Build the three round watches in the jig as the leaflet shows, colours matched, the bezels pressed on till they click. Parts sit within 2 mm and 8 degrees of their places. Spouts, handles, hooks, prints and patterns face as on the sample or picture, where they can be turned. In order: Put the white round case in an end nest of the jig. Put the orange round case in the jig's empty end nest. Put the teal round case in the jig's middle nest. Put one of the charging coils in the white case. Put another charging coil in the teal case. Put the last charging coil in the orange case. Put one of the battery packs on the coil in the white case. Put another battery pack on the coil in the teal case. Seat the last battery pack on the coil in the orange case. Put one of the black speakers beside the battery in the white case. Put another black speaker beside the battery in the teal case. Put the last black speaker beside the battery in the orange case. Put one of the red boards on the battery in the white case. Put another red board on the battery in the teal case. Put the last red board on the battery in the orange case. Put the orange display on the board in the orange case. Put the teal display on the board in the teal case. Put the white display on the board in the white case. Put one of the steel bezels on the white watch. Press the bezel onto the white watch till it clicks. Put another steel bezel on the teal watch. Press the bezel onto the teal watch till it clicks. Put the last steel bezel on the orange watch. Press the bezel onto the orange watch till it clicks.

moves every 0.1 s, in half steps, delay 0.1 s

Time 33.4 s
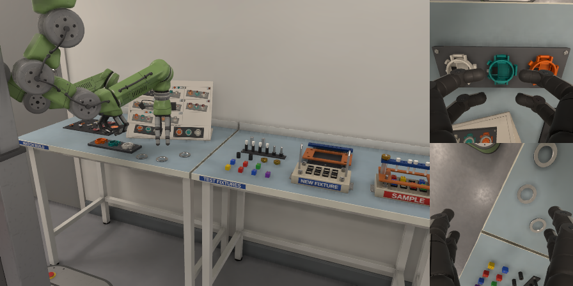C521 R449621581500600500491500600126t518426647i518574647m482574647r482426647e389578536 L383639635499600499408500540040t519528630i518472631m482472631r482528631e322589591

B533493501
B542492501
B544491501
B538493501
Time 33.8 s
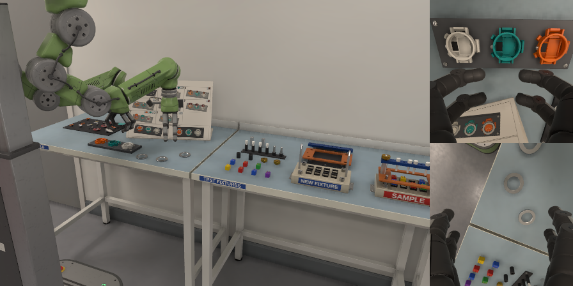C521 R456621593500600500491500600126t518426647i518574647m482574647r482426647e396578546 L391639646500600499408500539040t519528630i518472631m482472631r482528631e328589601

B527495501
B512497500
hold
hold
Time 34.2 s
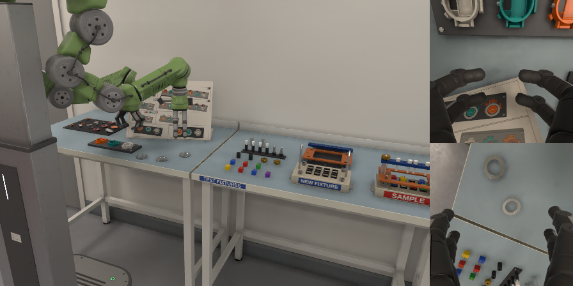C521 R462622602500600500491500600126t518426647i518574647m482574647r482426647e402578555 L397640655499600499408500539040t519528630i518472631m482472631r482528631e335589610

hold
hold
hold
L502502507
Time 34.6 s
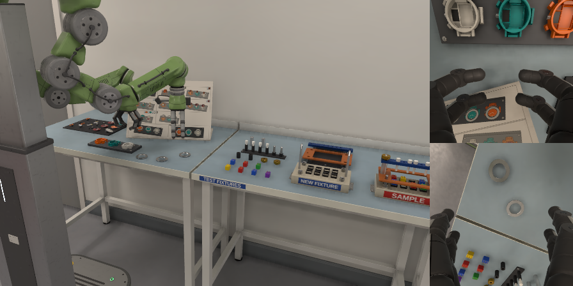C521 R461621600500600500491500600126t518426647i518574647m482574647r482426647e402578555 L396639654499600499408500539040t519528630i518472631m482472631r482528631e335589610

hold
hold
hold
hold
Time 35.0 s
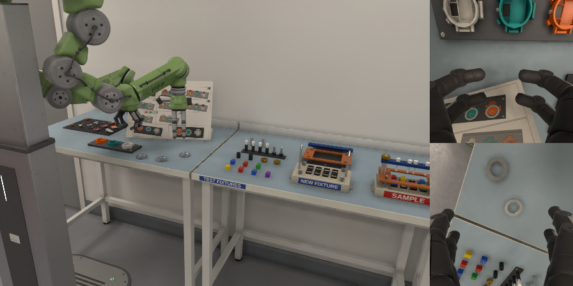C521 R462622601500600500491500600126t518426647i518574647m482574647r482426647e402578556 L396639654499600499408500539040t519528630i518472631m482472631r482528631e335589610

L474500514499500501500t500494501i500505500m500505500r500495500
L449502529496500502500
L422502540i500505500m500505500r500495500
L407500545496498502500t500498500i500505500m500505500r500495500
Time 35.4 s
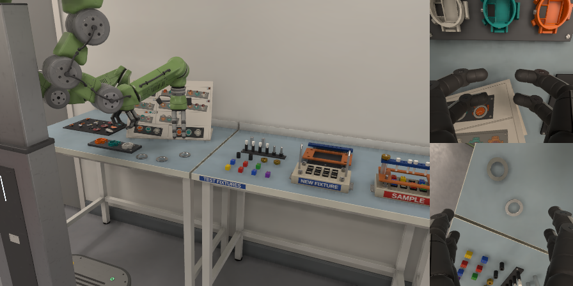C521 R462622601500600500491500600126t518426647i518574647m482574647r482426647e402578556 L387640659499600497408500539030t519523631i518476631m482476631r482523631e330590611

L399500548494498503500i500505500m500505500r500495500
L400500549494500503500t500498500r500497500
L400502549494500503500t500497500
L401502551494498503500t500499499i500504499m500503499r500497499
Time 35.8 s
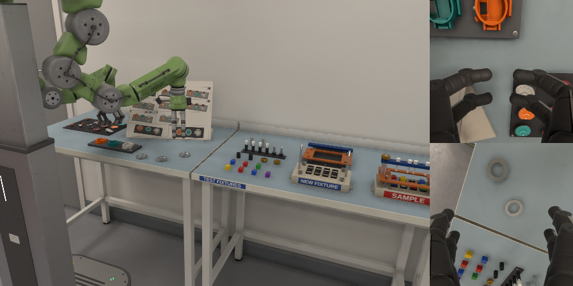C521 R462621601500600500491500600126t518426647i518574647m482574647r482426647e402578555 L369640668498600494408501539024t519521631i518481631m482481631r482519631e324591612

L403502549494498503500t500499500i500500499m500500499r500499500
L401502548496500504500t500499500i500499500m500499500
L400502549496500504500r500501500
L400502549494498503500r500501500
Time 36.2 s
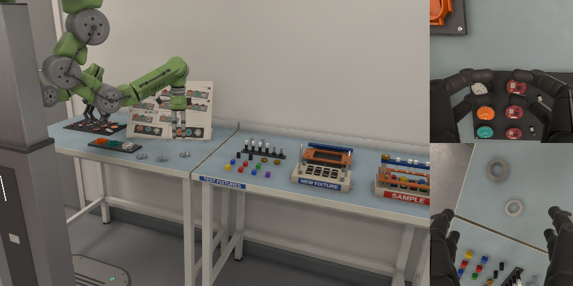C521 R462622601500600500491500600126t518426647i518574647m482574647r482426647e402578555 L345641679496599489407501538022t519519631i518481630m482481630r482518630e316590617

L401500551494498503500
L403500549496500504500
L401500551496500504500
L401502548496500504500
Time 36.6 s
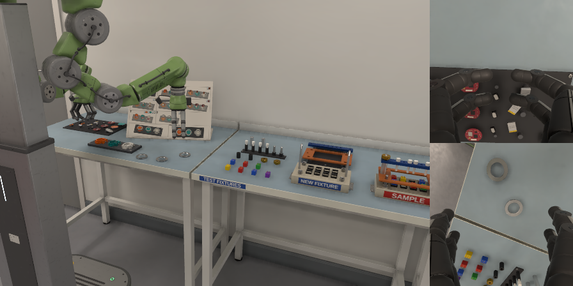C521 R462622601500600500491500600126t518426647i518574647m482574647r482426647e402578555 L327641688495599485407501537022t519519631i518481631m482481630r482519630e313588622

L401502548496498504500
L410506545494498503500
L438520532
L469530515
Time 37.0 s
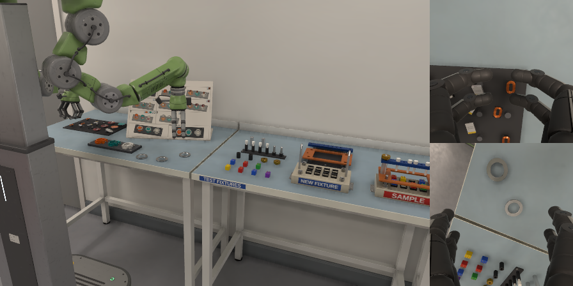C521 R462622601500600500491500600126t518426647i518574647m482574647r482426647e402578555 L307642698494598480407501536022t519519631i518481631m482481630r482519630e307583632

L490524502
hold
hold
L501498499501500501500
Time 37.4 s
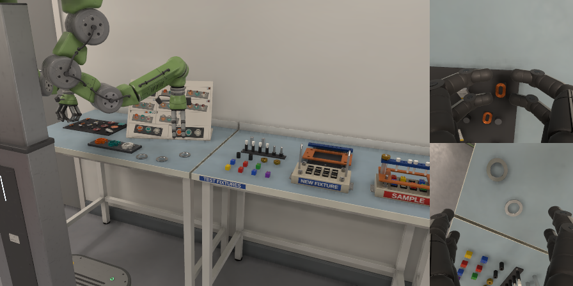C521 R462622601500600500491500600126t518426647i518574647m482574647r482426647e402578555 L305646699493598481407501536022t519519631i518481631m482481630r482519630e306584634

hold
hold
L501510499500502500500
L501520499
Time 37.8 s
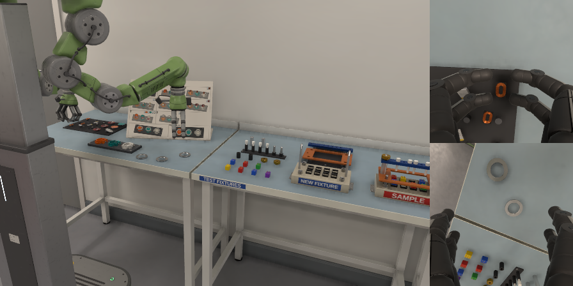C521 R461622601500600500491500600126t518426647i518574647m482574647r482426647e402578555 L305647699493598481407500537022t519519631i518481631m482481630r482519630e306584634

L500524500
L499518499
L499510499
hold
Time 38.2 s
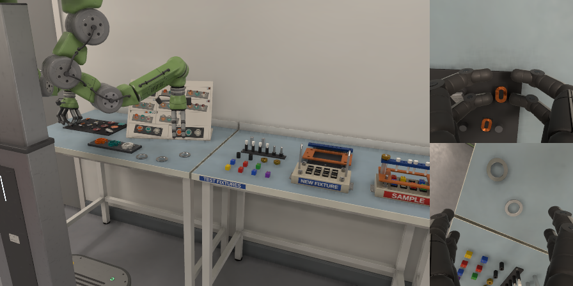C521 R462622601500600500491500600126t518426647i518574647m482574647r482426647e402578555 L305651699492598481407500537022t519519631i518481631m482481630r482519630e306584634

hold
L500498497
Lt500497500i500503500m500503500r500497500
Lt500495500i500505500m500505500r500495500
Lt500495500i500505500
Lt500496500i500505500m500505500r500495500
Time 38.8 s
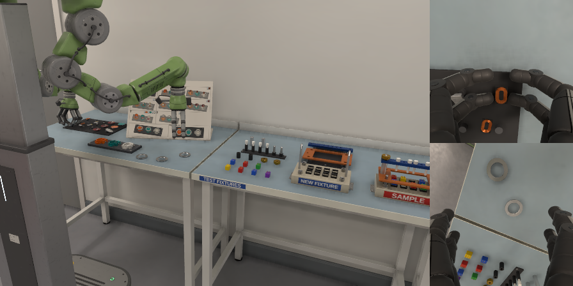C521 R462622601500600500491500600126t518426647i518574647m482574647r482426647e402578555 L305652699492598481407500537015t519515631i518484631m482484631r482516630e306585634

Lt500497500i500505500m500505500r500495500
Lt500497500i500505500m500501500r500501500
Lt500497500i500505500m500500499r500500499
L500500497499500501500t500496500i500505500m500500499r500500499
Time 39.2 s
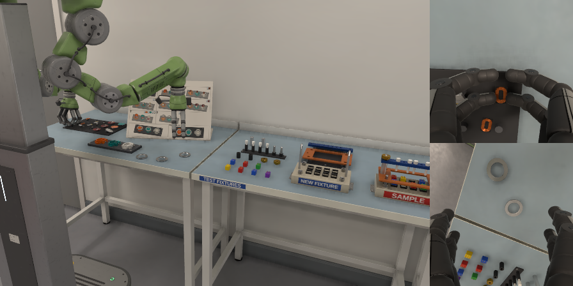C521 R462622601500600500491500600126t518426647i518574647m482574647r482426647e402578555 L305651699492598481407500537006t519512631i518489631m482486631r482514631e306584634

Lt500496500i500505500
Lt500496500i500504500
Lt500496500
Lt500500498i500503498m500503499r500497499
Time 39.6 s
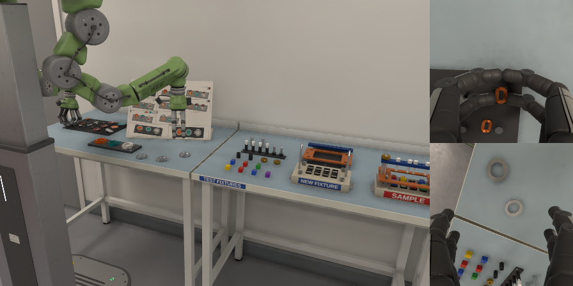C521 R462622601500600500491500600126t518426647i518574647m482574647r482426647e402578555 L305651699492598480407500537000t519507631i518494632m482486630r482514630e306584635

Lt500500498
Lt500499498i500505497m500505499r500495499
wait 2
L501472496
L510448490
L536446470
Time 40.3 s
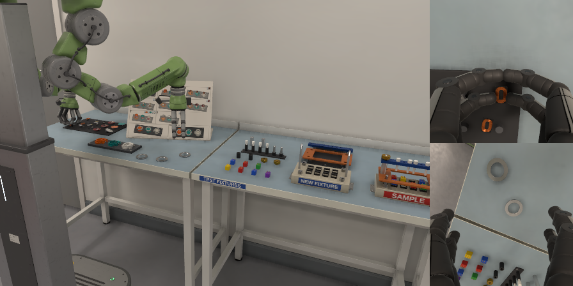C521 R462622601500600500491500600126t518426647i518574647m482574647r482426647e402578555 L306650699492598480407500537000t519508630i518495630m482486631r482514631e306584634

L563464444
L579482429
L586494424i500503499
L586500424499502499500
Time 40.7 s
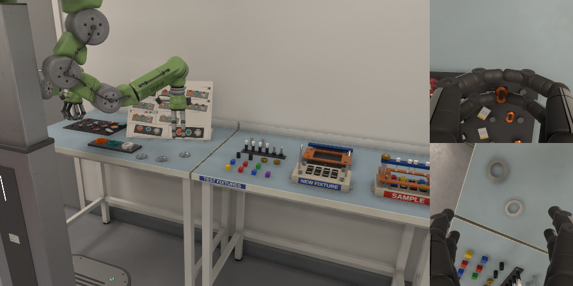C521 R462622601500600500491500600126t518426647i518574647m482574647r482426647e402578555 L319641688492598481407499537000t519508630i518495630m482486631r482514631e311587623

L585500426i500503498
L585500426
L586500424497500500500
L585500426
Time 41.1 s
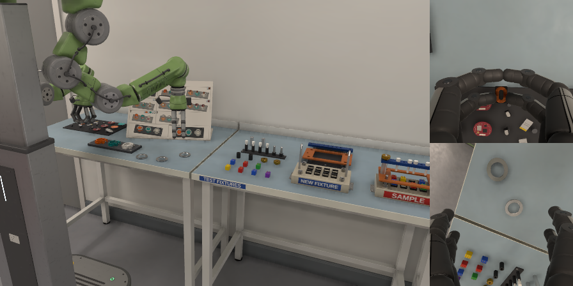C521 R462622601500600500491500600126t518426647i518574647m482574647r482426647e402578556 L337642673492598481408499538000t519508630i518495630m482486631r482514631e314590613

L583500425t500499499i500502499
L585500423
L585500426
L585498426i500502498
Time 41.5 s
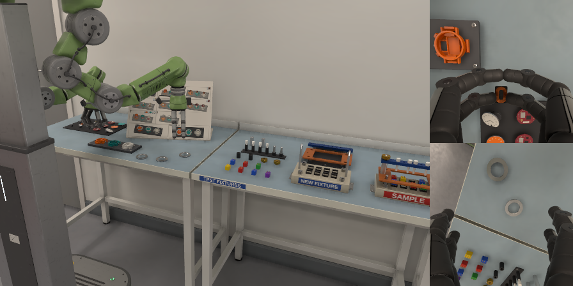C521 R462622601500600500491500600126t518426647i518574647m482574647r482426647e402578556 L355642658491598481408499538000t519508630i518495630m482486631r482514631e318591607

L585498426497500497500
L585498426
L583500427
L585498426i500502499
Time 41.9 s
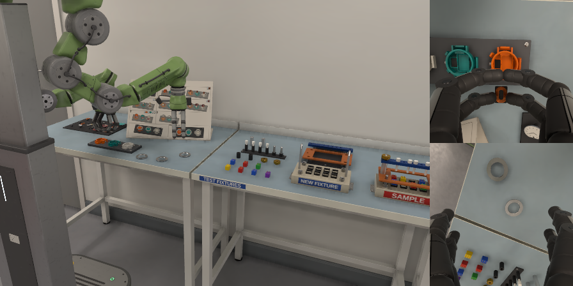C521 R462622601500600500491500600126t518426647i518574647m482574647r482426647e402578556 L371642645491598480408500538000t519508630i518495630m482486631r482514631e321592605

L585498426
L582498429499502499500
L578502433
L556514451
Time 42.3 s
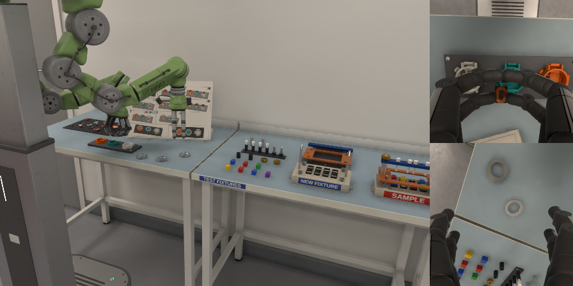C521 R462622601500600500491500600126t518426647i518574647m482574647r482426647e402578556 L389642630491598480408499539000t519508630i518495630m482486631r482514631e330593603

L531524472
L511520488
Le494480497
Le493480499
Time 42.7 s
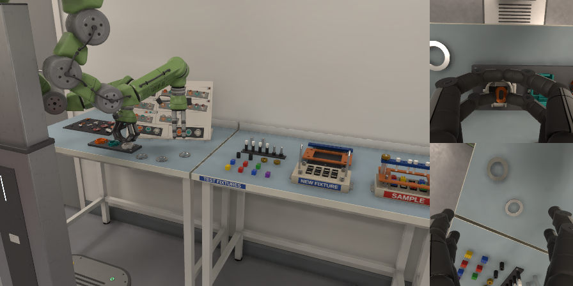C521 R462622601500600500491500600126t518426647i518574647m482574647r482426647e402578556 L398646623491597479408500539000t519508630i518495630m482486631r482514631e334593602

hold
hold
hold
L497498500
L496498502
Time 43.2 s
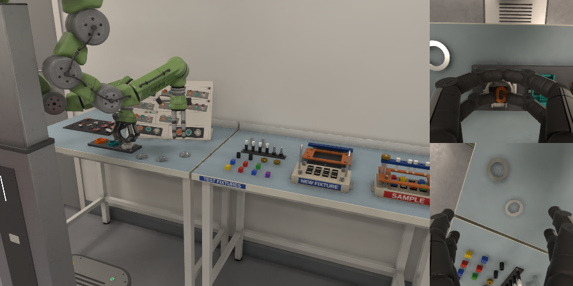C521 R462622601500600500491500600126t518426647i518574647m482574647r482426647e402578556 L398646623491597479408500539000t519508630i518495630m482486631r482514631e334593602

hold
hold
hold
L500508500501496499500
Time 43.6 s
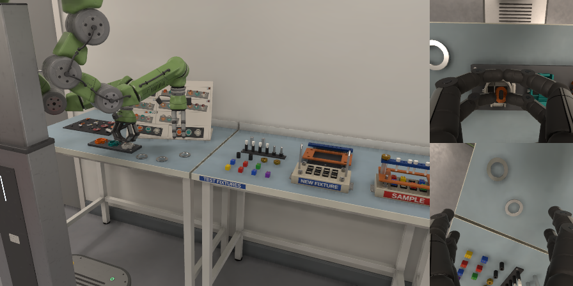C521 R462622601500600500491500600126t518426647i518574647m482574647r482426647e402578556 L397646623492597479408500539000t519508630i518495630m482486631r482514631e334593602

L501514501501494499500
L501510501
hold
hold
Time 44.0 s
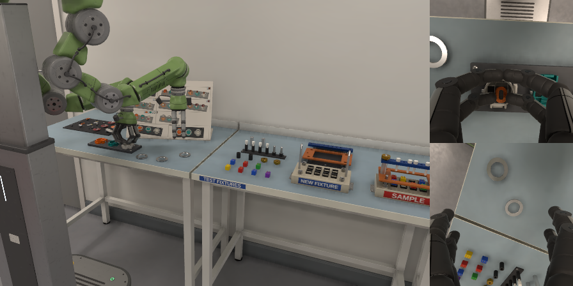C521 R462622601500600500491500600126t518426647i518574647m482574647r482426647e402578556 L398648624493598480407501537000t519508630i518495630m482486631r482514631e334594602

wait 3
L496500499
Lt500498499
hold
hold
Lt500500499i500501499m500503498r500497498
Lt500506500i500494500m500499498r500501498
Lt500512502i500486501m500495499r500505499
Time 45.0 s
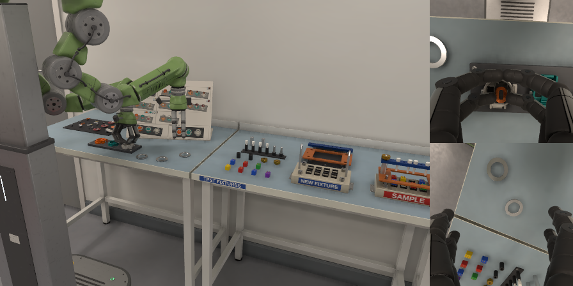C521 R462622601500600500491500600126t518426647i518574647m482574647r482426647e402578556 L398648623493598480407501537000t519508630i518495630m482486631r482514631e334594602

Lt500512501i500484501m500493500r500506500
hold
Lt500502499i500495500r500503500
Lm500499500
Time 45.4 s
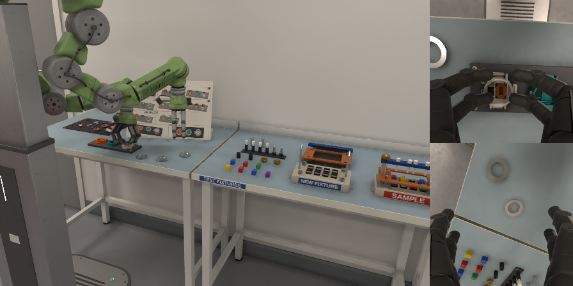C521 R462622601500600500491500600126t518426647i518574647m482574647r482426647e402578556 L398648623493598480407501537024t519521631i518480631m482480631r482519631e334594602

hold
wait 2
L492476506i500501500
L482456519t500497499i500504498m500504498r500496498
L462462547503500500500t500498500i500502500m500502500r500498500
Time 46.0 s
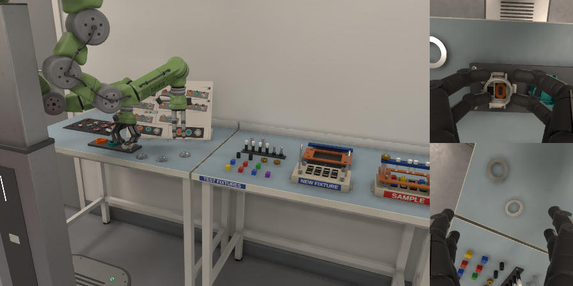C521 R462622601500600500491500600126t518426647i518574647m482574647r482426647e402578556 L397646624493598480407501537025t519520630i518479631m482479631r482521630e333594602

L442484572504500498500t500498500i500503499m500503499r500497499
L433496588506500497500t500497499i500505498m500505498r500495498
L431498589507500498500t500501501i500500501m500499501r500501501
L431500589506500500500i500498501m500498501
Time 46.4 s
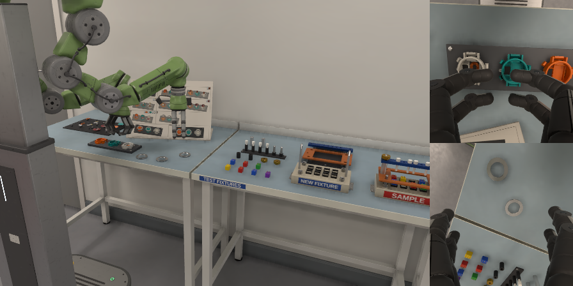C521 R462622601500600500491500600126t518426647i518574647m482574647r482426647e402578556 L387641637494598482407501537018t519517630i518483629m482483629r482517629e329593605

L433500588506500500500t500502501
L431498589506500500500
L433498588507502498500
L433500588507502498500
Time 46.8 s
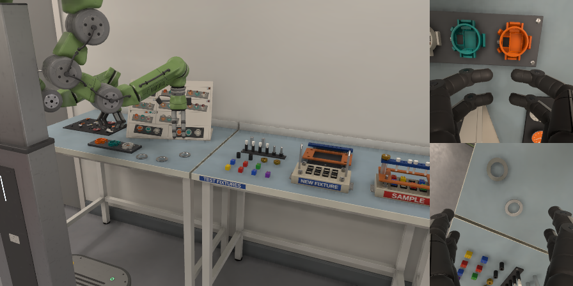C521 R462622601500600500491500600126t518426647i518574647m482574647r482426647e402578556 L373641656495599485407501537021t519519631i518481630m482481630r482519631e324593610

L433500588507500498500
L431498589506500500500
L433498588506500500500
L433498588507500498500
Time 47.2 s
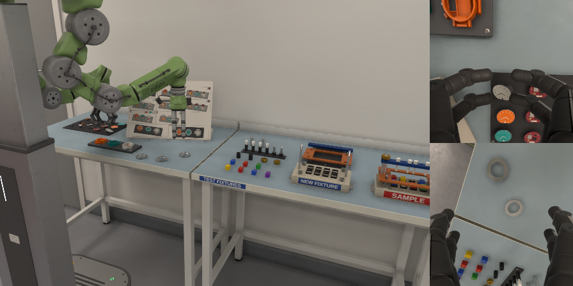C521 R462622601500600500491500600126t518426647i518574647m482574647r482426647e402578555 L359641674497599489407501537022t519519631i518481630m482481630r482519631e321592617

L434498586507500498500
L433498588507500498500
L433498588507500498500
L433498588507500498500
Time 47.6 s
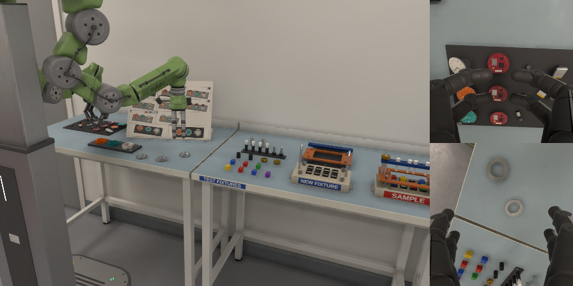C521 R462622601500600500491500600126t518426647i518574647m482574647r482426647e402578555 L343641695498600493407501537022t519519631i518481630m482481630r482519631e317587629

L433498588507500498500
L433498588507500498500
L434498586508500500500
L435500585508500500500
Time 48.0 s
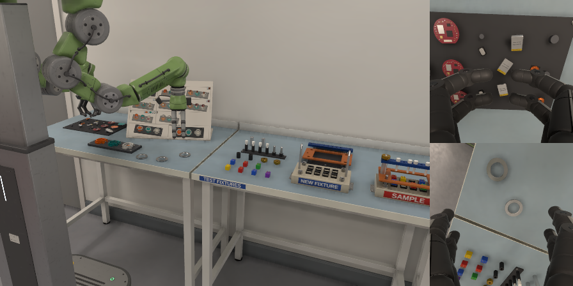C521 R462622601500600500491500600126t518426647i518574647m482574647r482426647e402578555 L330641712500600496407501537022t519519631i518481630m482481630r482519631e314582639

L439506580507500498500
L460520553
L481532523
L497526503
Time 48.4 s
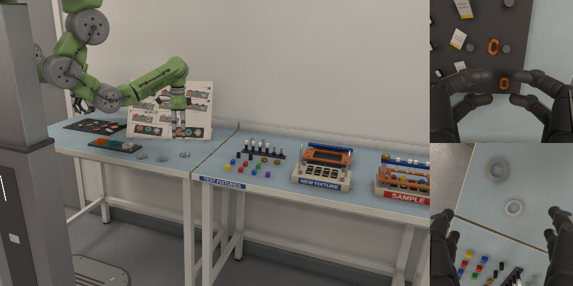C521 R461622601500600500491500600126t518426647i518574647m482574647r482426647e402578555 L318645728500600499407501537022t519519631i518481630m482481630r482519631e310571653

hold
hold
hold
L500500497
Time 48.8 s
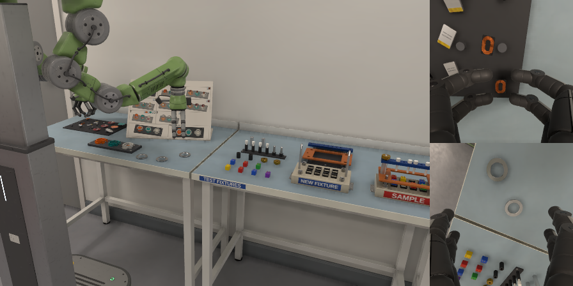C521 R462622601500600500491500600126t518426647i518574647m482574647r482426647e402578555 L318647728500600500407500537022t519519631i518481630m482481630r482519631e310571652

hold
L501506499
L503516500
L501524499
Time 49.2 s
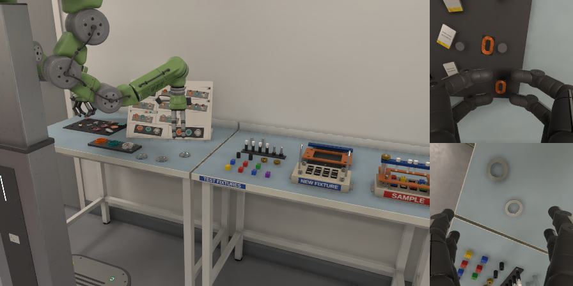C521 R461622601500600500491500600126t518426647i518574647m482574647r482426647e402578555 L318648729500600500407500537022t519519631i518481630m482481630r482519631e310571653

L501524499
L500516497
hold
L500498497
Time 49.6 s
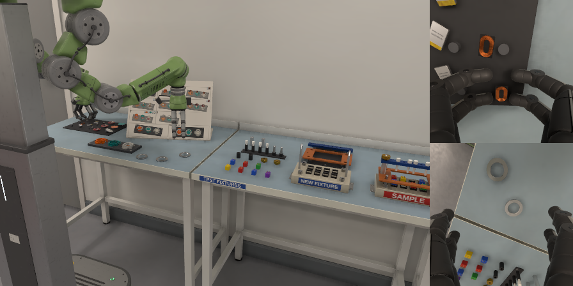C521 R462622601500600500491500600126t518426647i518574647m482574647r482426647e402578555 L318653729500600500407500537022t519519631i518481630m482481630r482519631e310569655

hold
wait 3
L501498496
hold
hold
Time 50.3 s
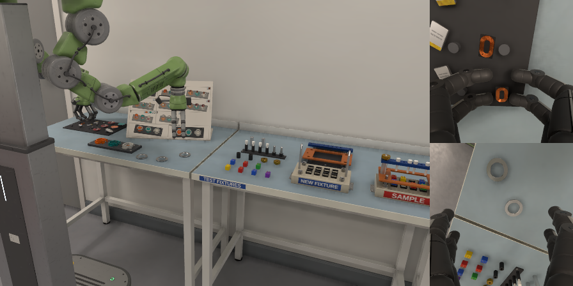C521 R462622601500600500491500600126t518426647i518574647m482574647r482426647e402578555 L318653729500600500407500537022t519519631i518481630m482481630r482519631e310569654

hold
hold
L497496497
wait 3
Lt500494500i500505500m500505500r500495500
hold
